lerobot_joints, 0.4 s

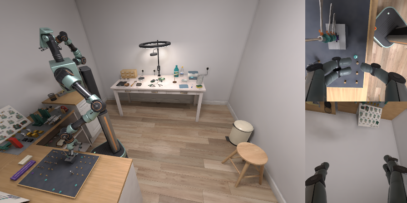R joints 103 138 133 -56 105 129, 101 -430 1647, 79 -46 -39, 52 85 5, 126, tips 0 -75 146, 12 74 147, -12 74 147. L joints -36 41 108 34 -69 52, 231 403 901, -1 1 -100, -78 -62 0, 18, tips 0 18 129, 12 -17 131, -12 -17 131. Torso joints 937. Base. Camera 83 1347 1785, -50 -68 -54, -78 62 -7
{"right_j1.pos": 102.7, "right_j2.pos": 138.4, "right_j3.pos": 133.2, "right_j4.pos": -56.4, "right_j5.pos": 105.3, "right_j6.pos": 129.0, "right_grip.pos": 100, "right_thumb_x.pos": 0.0, "right_thumb_y.pos": -74.9, "right_thumb_z.pos": 145.6, "right_index_x.pos": 11.5, "right_index_y.pos": 73.6, "right_index_z.pos": 146.7, "right_middle_x.pos": -11.5, "right_middle_y.pos": 73.6, "right_middle_z.pos": 146.7, "left_j1.pos": -36.1, "left_j2.pos": 41.1, "left_j3.pos": 108.5, "left_j4.pos": 34.5, "left_j5.pos": -69.0, "left_j6.pos": 51.6, "left_grip.pos": 14, "left_thumb_x.pos": 0.0, "left_thumb_y.pos": 17.7, "left_thumb_z.pos": 129.5, "left_index_x.pos": 11.5, "left_index_y.pos": -17.1, "left_index_z.pos": 130.9, "left_middle_x.pos": -11.5, "left_middle_y.pos": -17.0, "left_middle_z.pos": 131.1, "t1.pos": 937.4, "forward.pos": 0.0, "left.pos": 0.0, "turn_left.pos": 0.0}

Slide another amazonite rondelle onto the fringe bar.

{"right_j1.pos": 102.7, "right_j2.pos": 138.4, "right_j3.pos": 133.2, "right_j4.pos": -56.4, "right_j5.pos": 105.4, "right_j6.pos": 129.1, "right_grip.pos": 100, "right_thumb_x.pos": 0.0, "right_thumb_y.pos": -74.9, "right_thumb_z.pos": 145.6, "right_index_x.pos": 11.5, "right_index_y.pos": 73.6, "right_index_z.pos": 146.7, "right_middle_x.pos": -11.5, "right_middle_y.pos": 73.6, "right_middle_z.pos": 146.7, "left_j1.pos": -30.6, "left_j2.pos": 32.5, "left_j3.pos": 96.3, "left_j4.pos": 30.8, "left_j5.pos": -64.9, "left_j6.pos": 43.7, "left_grip.pos": 14, "left_thumb_x.pos": 0.0, "left_thumb_y.pos": 17.9, "left_thumb_z.pos": 129.5, "left_index_x.pos": 11.5, "left_index_y.pos": -17.2, "left_index_z.pos": 130.8, "left_middle_x.pos": -11.5, "left_middle_y.pos": -17.1, "left_middle_z.pos": 131.0, "t1.pos": 937.5, "forward.pos": -0.2, "left.pos": 0.0, "turn_left.pos": 0.0}
